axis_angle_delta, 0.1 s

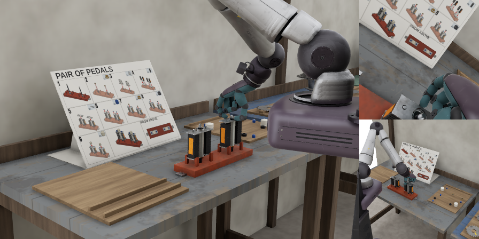R 345 -220 915, 0 8 -100, 95 -31 -2, 16, tips 17 25 107, 17 67 108, 6 45 64, -10 42 57, -22 42 51. Base. Camera -82 1117 1261, 40 -89 -24, -91 -41 1

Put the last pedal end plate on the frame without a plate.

position: 0.0 0.0 -0.5; gripper: 0.1; thumb: 0.0 0.4 -0.1; index: 0.1 -0.5 -0.2; middle: 0.0 0.0 0.1; ring: 0.0 -0.1 0.1; little: 0.0 0.0 0.0
base: 0.0 0.0 0.0
